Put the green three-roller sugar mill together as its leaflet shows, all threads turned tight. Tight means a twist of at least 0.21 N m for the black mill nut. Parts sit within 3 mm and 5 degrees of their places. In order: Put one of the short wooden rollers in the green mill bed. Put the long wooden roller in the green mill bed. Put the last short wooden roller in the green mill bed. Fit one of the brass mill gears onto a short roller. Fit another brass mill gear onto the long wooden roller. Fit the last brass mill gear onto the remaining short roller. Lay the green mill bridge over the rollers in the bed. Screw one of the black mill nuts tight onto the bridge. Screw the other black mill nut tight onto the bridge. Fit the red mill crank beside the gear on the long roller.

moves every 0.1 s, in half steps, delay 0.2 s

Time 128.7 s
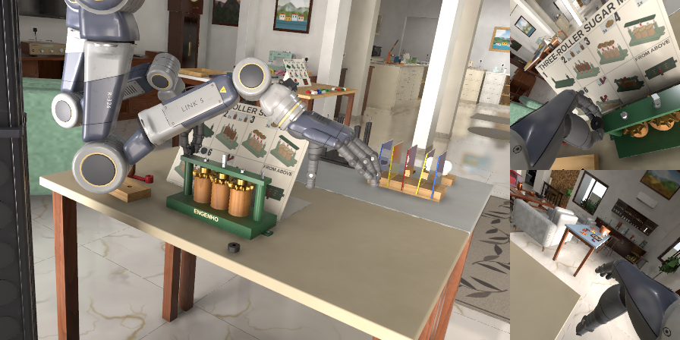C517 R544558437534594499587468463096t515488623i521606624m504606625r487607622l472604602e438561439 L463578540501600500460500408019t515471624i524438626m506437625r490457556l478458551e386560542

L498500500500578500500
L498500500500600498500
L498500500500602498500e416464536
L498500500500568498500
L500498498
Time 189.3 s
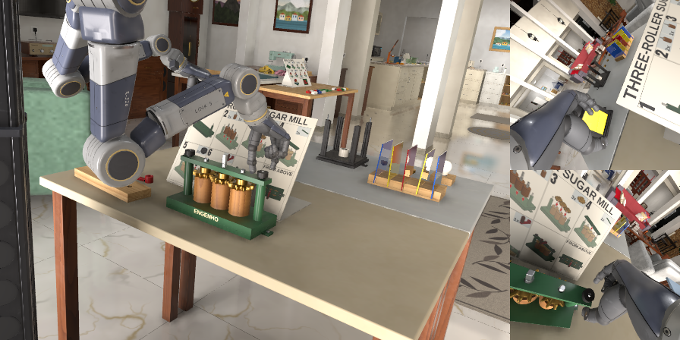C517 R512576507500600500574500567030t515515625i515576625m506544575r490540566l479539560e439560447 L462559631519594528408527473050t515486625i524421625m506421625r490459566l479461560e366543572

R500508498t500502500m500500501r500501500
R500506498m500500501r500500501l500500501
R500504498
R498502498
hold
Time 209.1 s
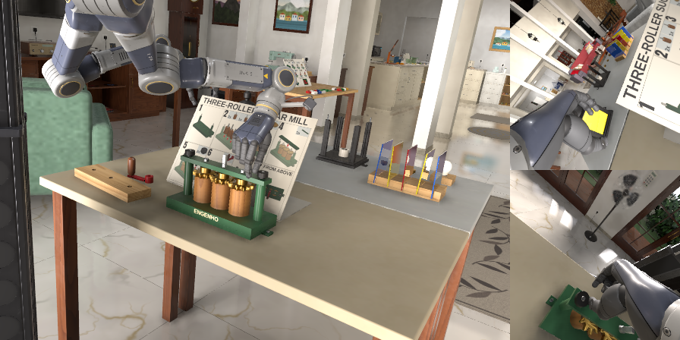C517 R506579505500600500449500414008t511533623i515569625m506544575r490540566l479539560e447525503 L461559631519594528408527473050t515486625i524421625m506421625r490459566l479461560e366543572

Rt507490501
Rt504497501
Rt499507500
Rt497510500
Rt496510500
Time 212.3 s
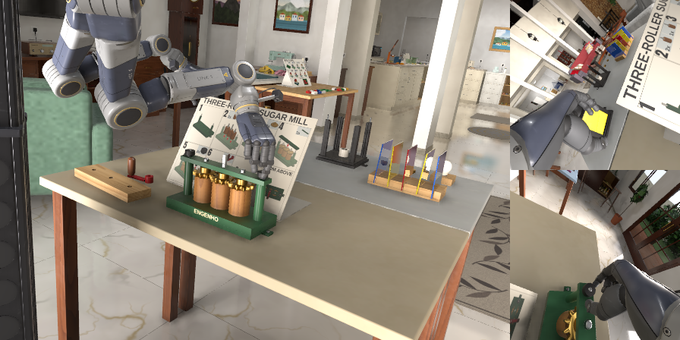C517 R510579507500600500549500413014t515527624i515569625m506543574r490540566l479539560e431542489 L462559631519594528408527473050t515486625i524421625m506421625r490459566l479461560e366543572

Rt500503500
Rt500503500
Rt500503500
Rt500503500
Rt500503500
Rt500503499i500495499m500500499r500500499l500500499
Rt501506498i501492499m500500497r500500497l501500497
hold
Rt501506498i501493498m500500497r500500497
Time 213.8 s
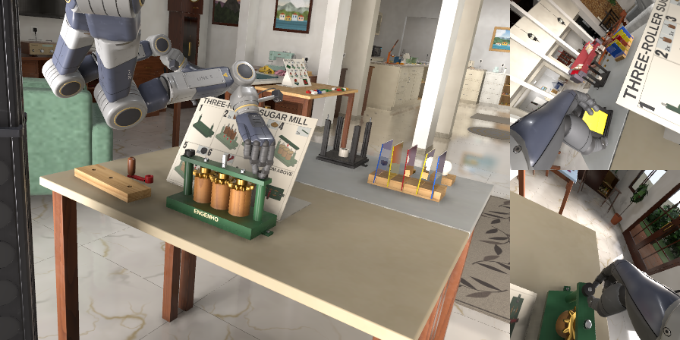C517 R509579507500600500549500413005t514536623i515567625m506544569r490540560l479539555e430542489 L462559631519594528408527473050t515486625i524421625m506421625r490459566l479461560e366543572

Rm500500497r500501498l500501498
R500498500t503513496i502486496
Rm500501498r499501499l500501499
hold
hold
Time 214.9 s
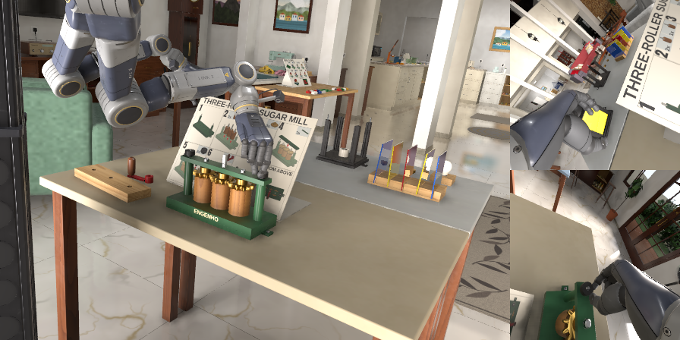C517 R508579506500600500542500409000t513541622i517562624m506545563r490543556l478541551e431541490 L461559631519594528408527473050t515486625i524421625m506421625r490459566l479461560e366543572

R500498498502522500500
R500498500502520500500
R500498500500520498500
R500498498500522498500i500491498
R500498498500522500500t503506498
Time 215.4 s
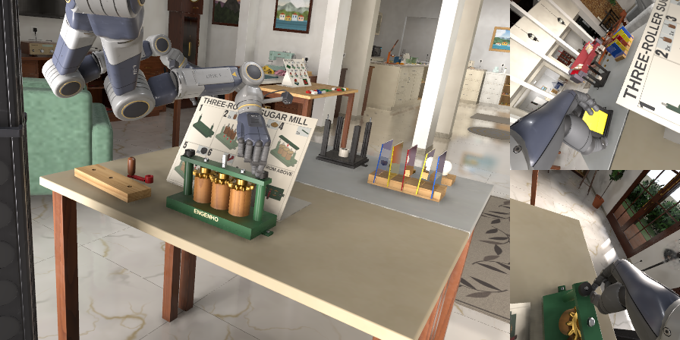C517 R508579506499600500523500403000t513545621i517558623m506545563r490543556l478541551e434538494 L461559631519594528408527473050t515486625i524421625m506421625r490459566l479461560e366543572

R500498500500522500500t503507498
R500498498502522500500t503508498i501492497
R500500498502520500500t502496503i500502502m500499512r500497510l500498508
R498500500500520500500
R498500500500522500500t502498503i500500502
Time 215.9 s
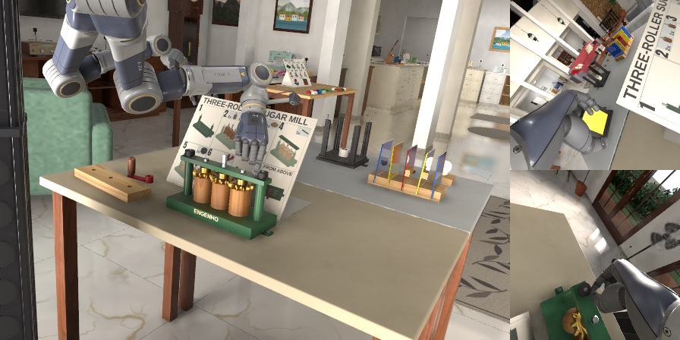C517 R507579507500600500502500400000t513546621i516556623m506545563r490543556l478541551e438534497 L462559631519594528408527473050t515486625i524421625m506421625r490459566l479461560e366543572

R498498498500522500500i500497500
R498498498500496500500i500495500
Ri500495500
R498500496i500495500
Rt502508497i502493497m500500499r500500499l501500500
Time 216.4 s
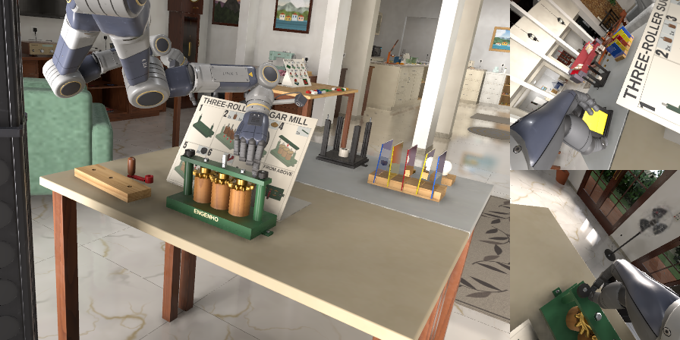C517 R507579507500600500490500401000t514542625i516556626m506544575r490540566l478539559e440532499 L462559631519594528408527473050t515486625i524421625m506421625r490459566l479461560e366543572

Rt502510496i502490496m500500497r500500498l501500498
Rt502512496i502490496
Rt501503498i500496498
Rt502488500i499510500m500500501r500500501l500500501
Rt502479500i498518500m500500502r500500502l500500502
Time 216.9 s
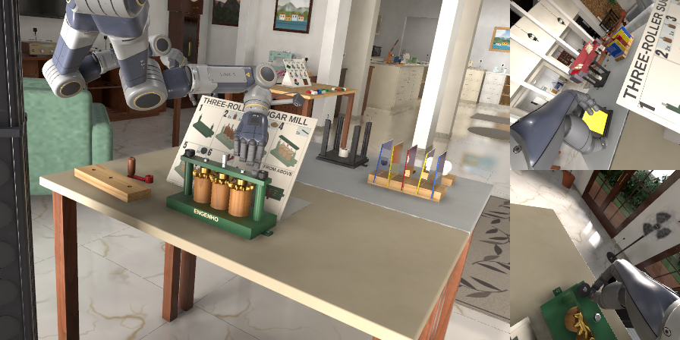C517 R507579507500600500492500400000t514545624i517552625m506544572r490540564l479539558e440533498 L462559631519594528408527473050t515486625i524421625m506421625r490459566l479461560e366543572

Rt501477501i498520501
Rt500483500i499512500
Rt500494500m500500501
hold
Rt500502500
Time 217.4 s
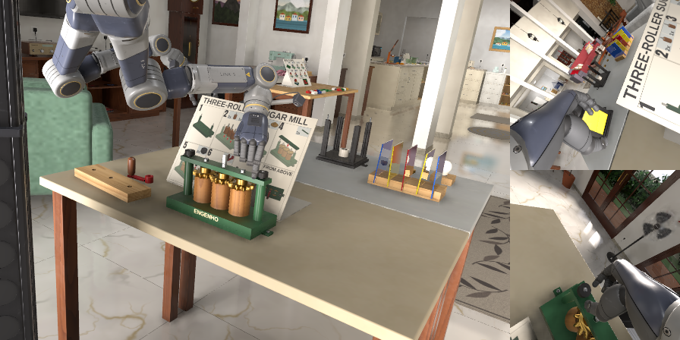C517 R507579507500600500492500400019t515523624i515571625m506544574r490540566l479539559e440533498 L462559631519594528408527473050t515486625i524421625m506421625r490459566l479461560e366543572

Rt500501500
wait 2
R500498498500486500500
R504498498500462500500
R504500496500446500500
R504500496500440500500
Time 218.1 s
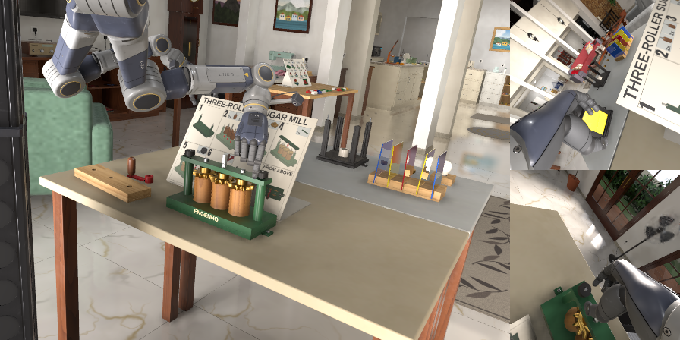C517 R508579507500600500500500400020t515522624i515571625m506544574r490540566l479539559e439533498 L462559631519594528408527473050t515486625i524421625m506421625r490459566l479461560e366543572

R504498498500440500500
R504498500500440500500
R502500498500440498500
R500500498502440500500
R500498498500440500500
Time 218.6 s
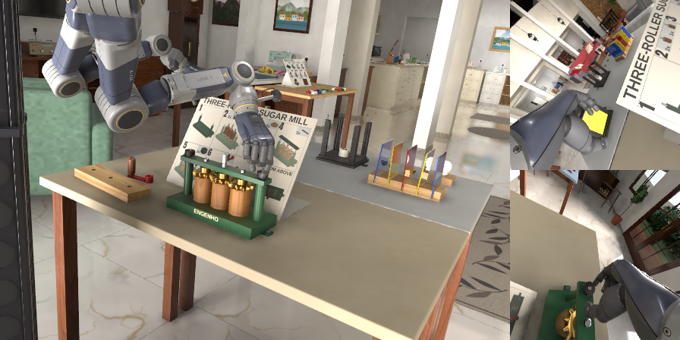C517 R509579507500600499555499416020t515522624i515572625m506544574r490540566l479539559e431544487 L462559631519594528408527473050t515486625i524421625m506421625r490459566l479461560e366543572

R500498498500454500500
R500500498500480500500i500498500
R500500500500496500500
hold
Ri500497500
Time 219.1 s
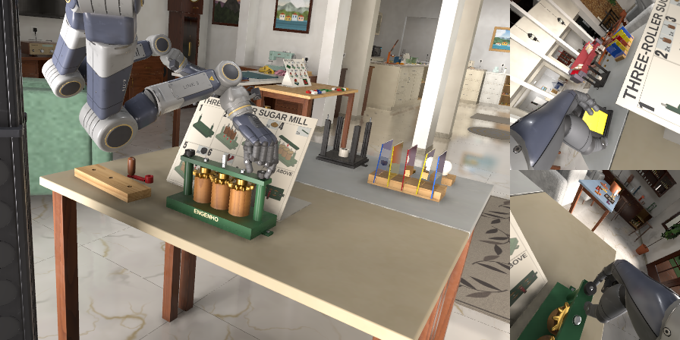C517 R509579507500600499582500443021t515522624i515573625m506544574r490540566l479539559e428551475 L462559631519594528408527473050t515486625i524421625m506421625r490459566l479461560e366543572

hold
Ri501496500
hold
Ri501496500
Ri500495500
hold
R500500498t500504500i500498499
hold
R498500498
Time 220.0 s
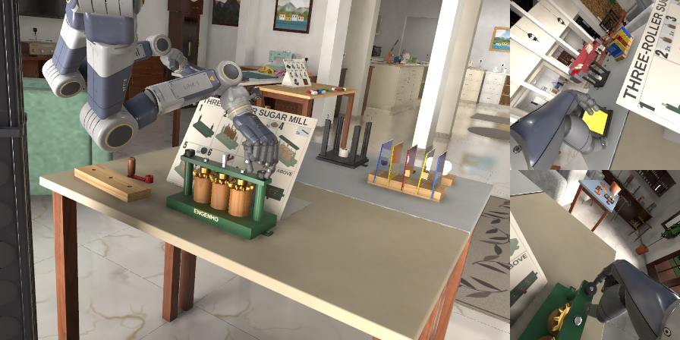C517 R510579507500600499582499443021t515522624i515572626m506544574r490540566l479539559e428551475 L462559631519594528408527473050t515486625i524421625m506421625r490459566l479461560e366543572

Rt500503500i501499500
Rt500503500i501500500
Rt500503500
Rt500503500
Rt500503500
Rt500503500i499500500
hold
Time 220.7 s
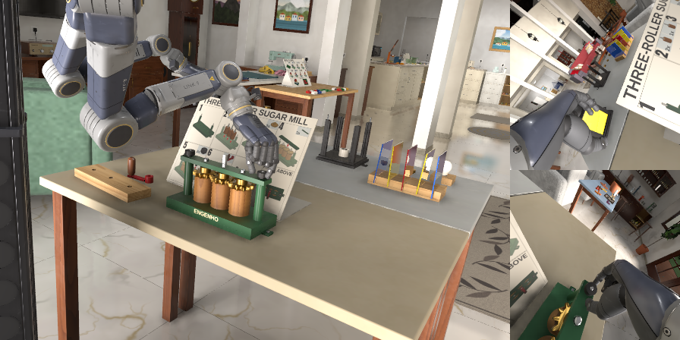C517 R510579507500600499582500443015t515529624i515574625m506544574r490540566l479539559e428551475 L462559631519594528408527473050t515486625i524421625m506421625r490459566l479461560e366543572

Rt500502500
Rt499502500
Rt499502500
Rt499503500
hold
Rt500503500
Rt500503500
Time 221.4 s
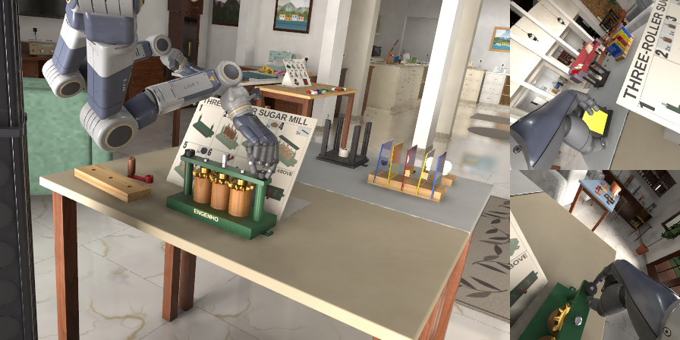C517 R510579507500600499582500443009t515534624i515574625m506544574r490540566l479539559e428551475 L462559631519594528408527473050t515486625i524421625m506421625r490459566l479461560e366543572

hold
Rt500499500i500498500
Rt502509497i502488498m500500498r500501499l500500499
Rt502515494i503482496m500500497r500500497l500500497
Rm500500497l501500497
Rt502515495i502484496m500500497r500500497
Rt502518493i502480495m500500497r500500497l501501498
Rt503521491i503477493m500500497r500500497l500500498
Rt503525489i504473491m500500497r500500497l500500498
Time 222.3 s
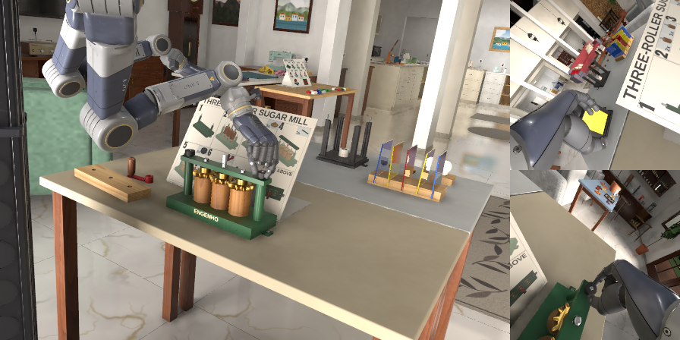C517 R509579507500600499582500443004t515538624i515571625m506544571r490540563l479539556e428551475 L462559631519594528408527473050t515486625i524421625m506421625r490459566l479461560e366543572

R498498498t504528486i505471489m500500497r500500497l500500498
Rt504531484i505467487m500500497l500501498
Rt505532483i505466486m500500497r500501498l500501498
Rm500500497l500501498
Rm500501498r500501498
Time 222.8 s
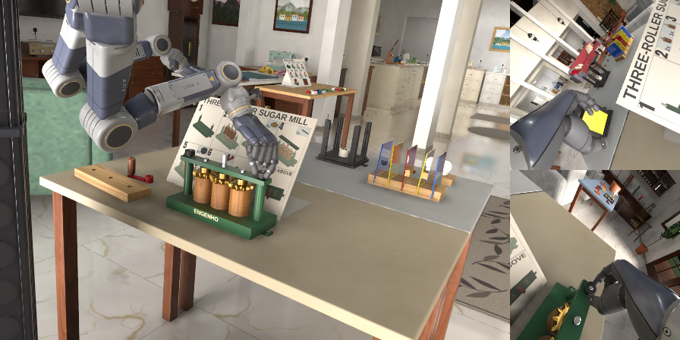C517 R509579506500600499582500443003t515539623i517570625m507544566r490540559l479540553e428551475 L462559631519594528408527473050t515486625i524421625m506421625r490459566l479461560e366543572

hold
R502498500
Rm500501499r499502499l500501499
hold
R500498500502504500500
R498498500502512500500
R498498498500518498500
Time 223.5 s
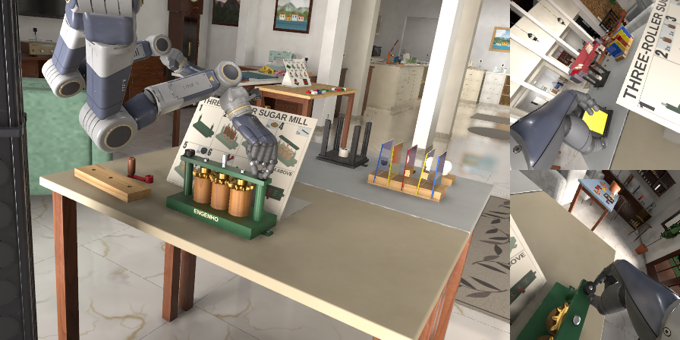C517 R509579506500600499582500443002t514540623i515569625m506545563r490542556l478542551e428551475 L461559631519594528408527473050t515486625i524421625m506421625r490459566l479461560e366543572

R498498500500520500500
R498498500502520500500
R498498498502522500500
R502496500502520498500t506527486i505471488
R498498502500520500500t505515492i504477489
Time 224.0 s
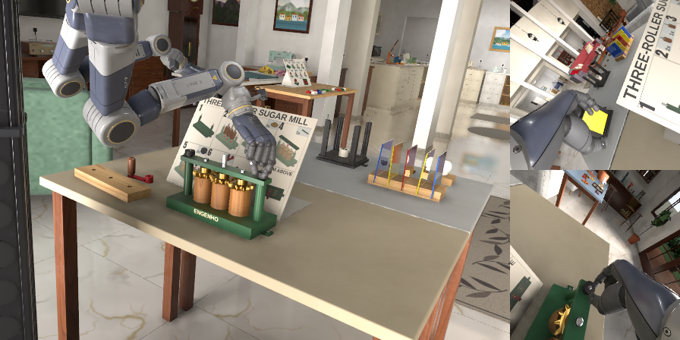C517 R508579506500600499571500430000t513545621i515564624m506546562r490543556l478542550e429549478 L462559631519594528408527473050t515486625i524421625m506421625r490459566l479461560e366543572

R496498500500520500500
R496498502500520500500t502485508i497509503m500498512r500498510l501497509
R496498500502520500500t503487507i498507502
R498498496500500500500t505498502i500493498m500499508r500499507l501498506
Rt505520490i504475490m500500499r500500499l500501499
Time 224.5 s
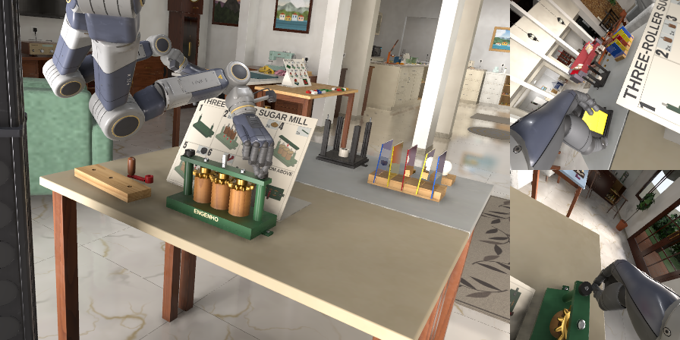C517 R508579505500600499557499418000t512556617i518558623m506546562r490543556l478542551e430546483 L462559631519594528408527473050t515486625i524421625m506421625r490459566l479461560e366543572

Rt506530483i506468485l501500497
R500500498t506527484i505473486m500500497r500500497l501500497
Ri505474486m500500497r500500497l501501498
Rt508523486l500500498
Rt508517490i504478489l500500499
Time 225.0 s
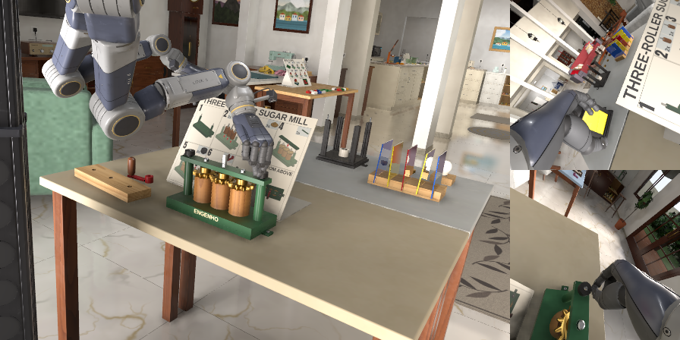C517 R508579505500600499556499417000t511553620i517556623m507544570r490541562l479539556e430547483 L462559631519594528408527473050t515486625i524421625m506421625r490459566l479461560e366543572

Rt506497500i501493497m500499501r500500502l500500502
Rt505476505i499510502m500499504r500499503l501498503
R500500498t504471505i498515502m500500505r500498503l500499505
Rt503476503m500500503r500499503
Rm500500502
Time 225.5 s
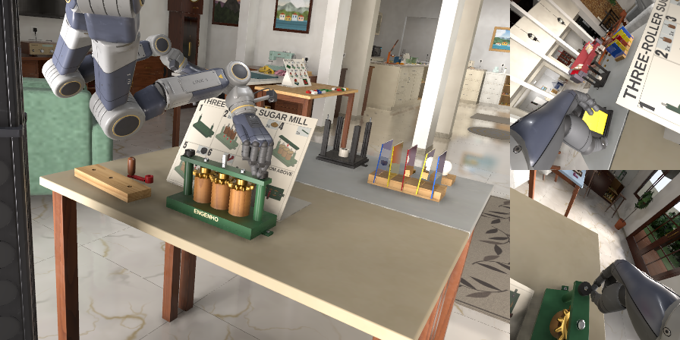C517 R508579505500600499556499417000t513540622i516560624m507543571r490540563l479539557e430547483 L462559631519594528408527473050t515486625i524421625m506421625r490459566l479461560e366543572

Rt501496500
Rr500501501
Rr500501501
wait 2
R498498498500494500500
R500498500500472500500
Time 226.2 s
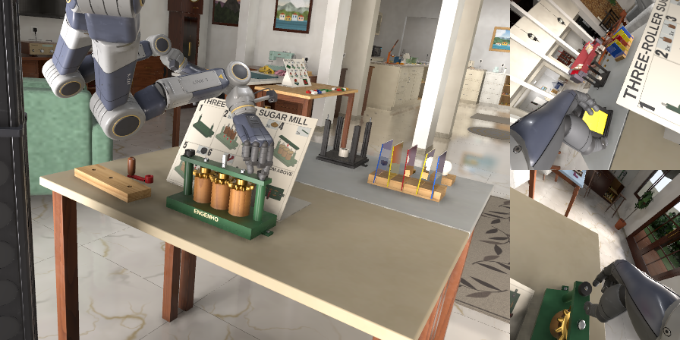C517 R508579505500600499556499417020t515522624i515571625m507543574r490540566l479539560e430547483 L462559631519594528408527473050t515486625i524421625m506421625r490459566l479461560e366543572

R502500502500450500500
R502500502500442500500
R502498502502440500500
R502498504502440500500
R500498504500440500500
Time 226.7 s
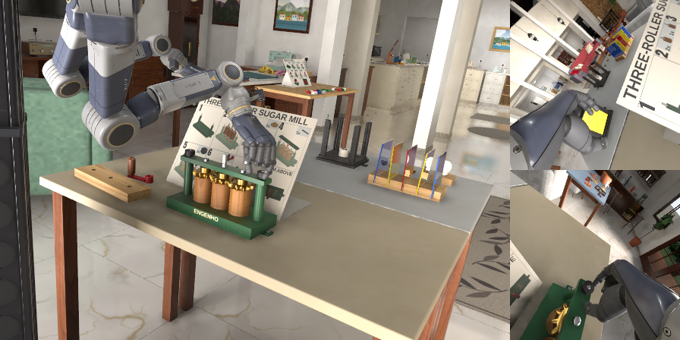C517 R509579505500600499579499439020t515522624i515571625m507543574r490540566l479539560e429552474 L462559631519594528408527473050t515486625i524421625m506421625r490459566l479461560e366543572

R500500502500440500500
R500500504502440500500i501497500
R498498502502446500500i501495500
R496498500500468500500i501494499
Ri501493499
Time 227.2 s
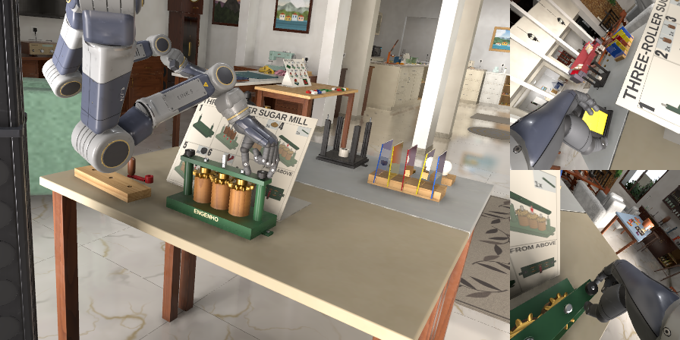C517 R509579507500600499600500492022t515522624i514575626m507543574r490540566l479539560e431558458 L462559631519594528408527473050t515486625i524421625m506421625r490459566l479461560e366543572

R498498498500502500500i502492499
Ri502491499
hold
Ri501490499
hold
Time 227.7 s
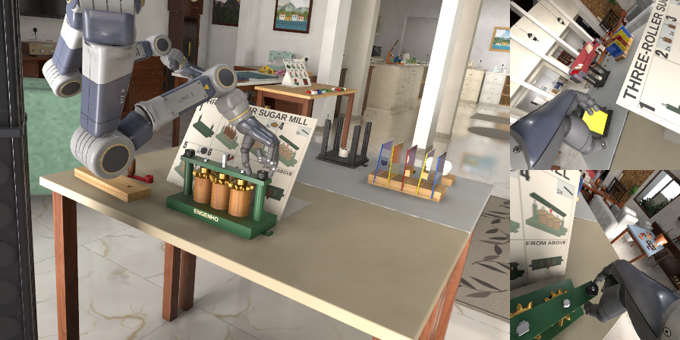C517 R510579506501600499600499506022t515522624i515575626m507543574r490540566l479539560e432559454 L462559631519594528408527473050t515486625i524421625m506421625r490459566l479461560e366543572

R496500500502502500500t500494500i501496499
R496500500502506500500t500490500i501502499
R494498500500508500500i501503499
R496498498500510500500i501503499
R498500498500510500500i501502499
R500500496500508500500i501502500
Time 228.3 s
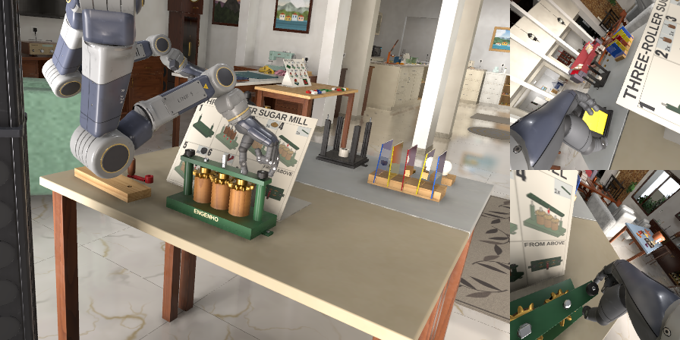C517 R509579507501600499600499503031t515514624i515577625m507543574r490540566l479539560e432559454 L462559631519594528408527473050t515486625i524421625m506421625r490459566l479461560e366543572

R500500496500508500500i500502500
R500500496500510500500i499502501
R498500498500508500500
R498498498500506500500
R500498498500504500500
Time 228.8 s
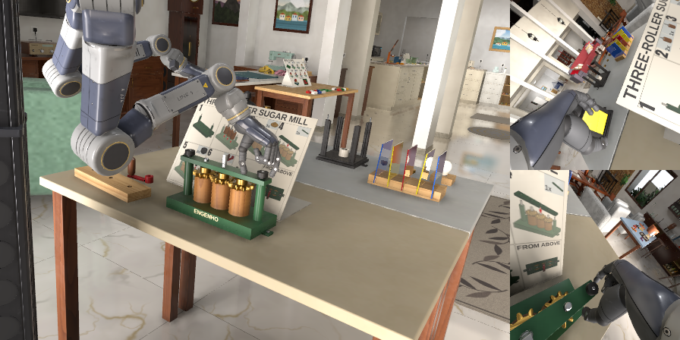C517 R509579507501600499600499493035t515512624i516581625m507543574r490540566l479539560e431558457 L462559631519594528408527473050t515486625i524421625m506421625r490459566l479461560e366543572

hold
hold
hold
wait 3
R498500498500494500500
R500500498500484500500
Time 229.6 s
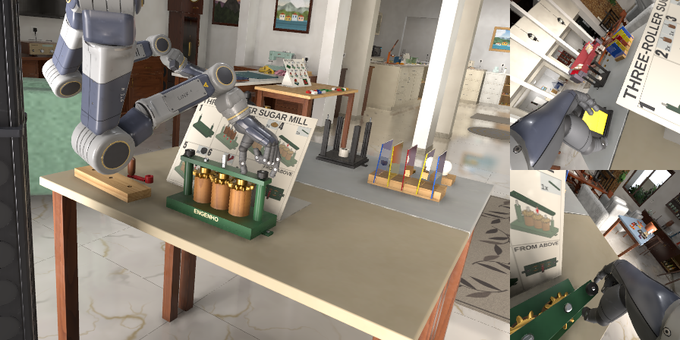C517 R509579507501600499600499491035t515512624i515581625m507543574r490540566l479539560e431558458 L462559631519594528408527473050t515486625i524421625m506421625r490459566l479461560e366543572

R500498498500476500500
R498498496500480500500
hold
hold
R500500498
